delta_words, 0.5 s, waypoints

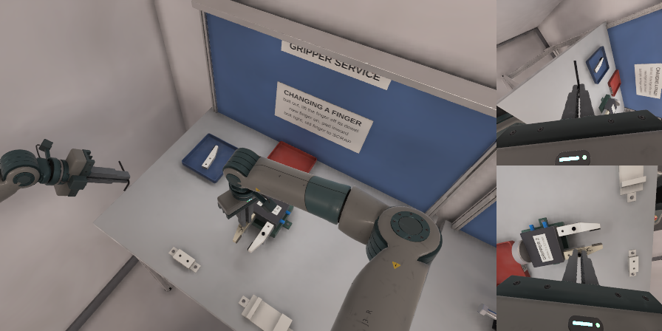R -16 824 398, 0 100 0, -81 0 -59, 9. L -372 771 512, 60 71 38, 60 -71 37, 5. Base. Camera 906, -1 81 58, 100 1 0

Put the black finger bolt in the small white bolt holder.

R left 4 up 21 near 2 cw 3 close 9 L right 0 close 5 B500500501
